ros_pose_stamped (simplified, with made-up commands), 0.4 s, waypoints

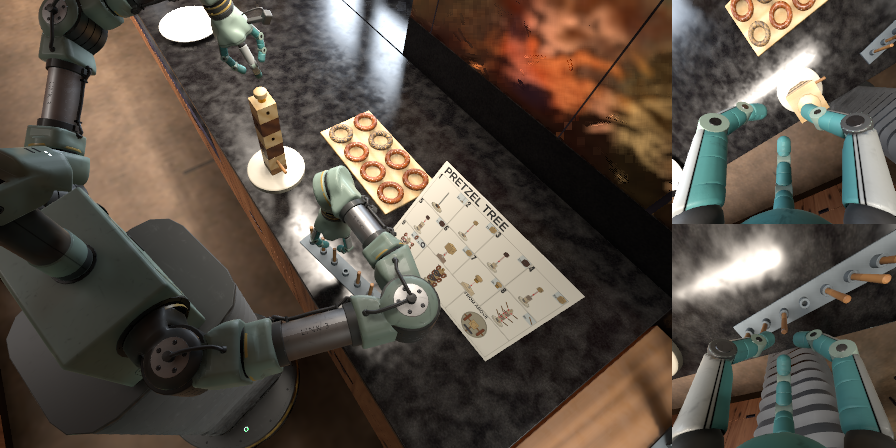R 449 -167 1040, 0 0 -100, -89 -45 0, 25, tips 0 -21 147, 18 10 146, -18 10 146. L 584 236 1278, 23 -15 -96, -36 -93 6, 45, tips 0 31 147, 26 -15 146, -26 -15 147. Base. Camera 130 -457 1888, 37 33 -87, 68 -74 1
right_pose: {position: {x: 0.4490, y: -0.1667, z: 1.0402}, orientation: {x: 0.851, y: -0.525, z: 0.000, w: 0.001}}
right_gripper: {position: 0.0254}
right_thumb: {thumb_x: 0.0000, thumb_y: -0.0208, thumb_z: 0.1466}
right_index: {index_x: 0.0178, index_y: 0.0104, index_z: 0.1462}
right_middle: {middle_x: -0.0180, middle_y: 0.0103, middle_z: 0.1464}
left_pose: {position: {x: 0.5840, y: 0.2364, z: 1.2776}, orientation: {x: 0.975, y: -0.175, z: 0.127, w: 0.053}}
left_gripper: {position: 0.0450}
left_thumb: {thumb_x: 0.0000, thumb_y: 0.0305, thumb_z: 0.1466}
left_index: {index_x: 0.0265, index_y: -0.0153, index_z: 0.1463}
left_middle: {middle_x: -0.0264, middle_y: -0.0153, middle_z: 0.1468}
base: {forward: 0.0000, left: 0.0000, turn_left: 0.000}

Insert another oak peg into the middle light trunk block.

right_pose: {position: {x: 0.4491, y: -0.1669, z: 0.9938}, orientation: {x: 0.851, y: -0.525, z: 0.000, w: 0.001}}
right_gripper: {position: 0.0253}
right_index: {index_x: 0.0178, index_y: 0.0104, index_z: 0.1463}
right_middle: {middle_x: -0.0179, middle_y: 0.0103, middle_z: 0.1464}
left_pose: {position: {x: 0.5838, y: 0.2363, z: 1.2776}, orientation: {x: 0.975, y: -0.175, z: 0.127, w: 0.053}}
left_gripper: {position: 0.0446}
left_thumb: {thumb_x: 0.0000, thumb_y: 0.0308, thumb_z: 0.1466}
left_index: {index_x: 0.0264, index_y: -0.0153, index_z: 0.1462}
left_middle: {middle_x: -0.0262, middle_y: -0.0153, middle_z: 0.1469}
base: {forward: 0.0001, left: -0.0001, turn_left: 0.000}
